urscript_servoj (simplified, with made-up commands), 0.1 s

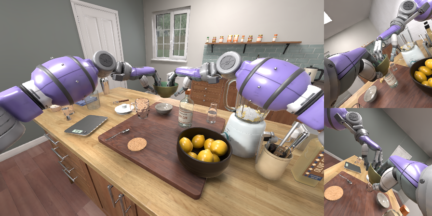R joints 113 33 -74 70 111 -41 -27, 665 -26 314, 31 43 -85, 48 70 53, 22, tips 15 28 125, 21 65 125, 4 65 125, -12 66 122. L joints 114 33 -75 67 116 -44 -30, 671 43 313, 28 -43 -86, -50 69 -52, 0, tips 16 -38 124, 25 -53 125, 5 -52 125, -12 -58 121. Torso joints 468. Head 2 26. Camera 161 3 478, 90 3 -44, 4 -100 0
right: servoj([1.9795, 0.5681, -1.2910, 1.2266, 1.9406, -0.7211, -0.4639])
right: rq_move(196)
right: set_thumb([0.015, 0.028, 0.125])
right: set_index([0.021, 0.065, 0.125])
right: set_middle([0.004, 0.065, 0.125])
right: set_ring([-0.012, 0.066, 0.122])
left: servoj([1.9974, 0.5726, -1.3118, 1.1654, 2.0166, -0.7614, -0.5165])
left: rq_move(255)
left: set_thumb([0.016, -0.038, 0.124])
left: set_index([0.025, -0.053, 0.125])
left: set_middle([0.005, -0.052, 0.125])
left: set_ring([-0.012, -0.058, 0.121])
set_torso([0.468])
set_head([0.0352, 0.4547])

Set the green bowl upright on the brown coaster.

right: servoj([2.0103, 0.5791, -1.2769, 1.2275, 1.9434, -0.7573, -0.4467])
right: rq_move(181)
right: set_thumb([0.015, 0.025, 0.125])
right: set_index([0.021, 0.068, 0.125])
right: set_middle([0.004, 0.069, 0.125])
right: set_ring([-0.012, 0.069, 0.122])
left: servoj([1.9968, 0.5746, -1.3109, 1.1684, 2.0169, -0.7592, -0.5163])
left: set_thumb([0.016, -0.062, 0.114])
left: set_index([0.020, -0.037, 0.118])
left: set_middle([0.005, -0.047, 0.123])
left: set_ring([-0.012, -0.054, 0.120])
set_head([0.0335, 0.4549])
